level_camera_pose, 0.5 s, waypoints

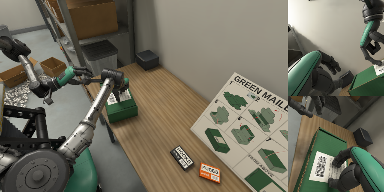R -119 511 500, 3 100 0, -5 1 100, 34, tips 15 22 125, 24 70 125, 6 71 125, -10 40 66, -21 39 60. L -268 464 577, 75 50 43, -44 87 -24, 16, tips 15 -31 124, 23 -62 125, 6 -62 125, -10 -40 66, -21 -39 60. Base. Camera 1394, 1 72 70, 100 -1 0
R470628375503600500495501600034t500500500i500500500m500500500r500500500l500500500 L433616394575550543456587476016t500500500i500500500m500500500r500500500l500500500 B500500500

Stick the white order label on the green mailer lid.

R468623375503600499500501600035i500502500
